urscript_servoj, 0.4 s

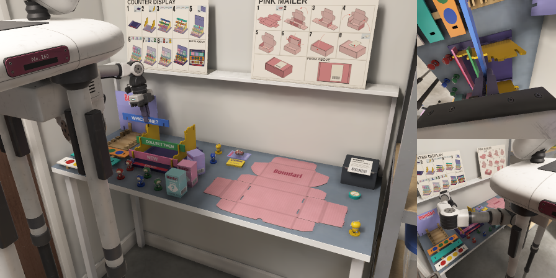R joints -69 102 96 95 70 80 66, 736 163 173, 0 -17 -99, 100 0 0, 5. Torso joints 677. Base. Camera -439 -775 737, 80 43 -41, 46 -89 -4
servoj([-1.2124, 1.7734, 1.6686, 1.6625, 1.2176, 1.3909, 1.1603])
rq_move(243)
set_torso([0.677])
set_base([0.000, 0.000, 0.0000])

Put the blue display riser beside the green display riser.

servoj([-1.0781, 1.7828, 1.6683, 1.7009, 1.2236, 1.3538, 0.9906])
rq_move(255)
set_base([0.000, 0.000, -0.0001])
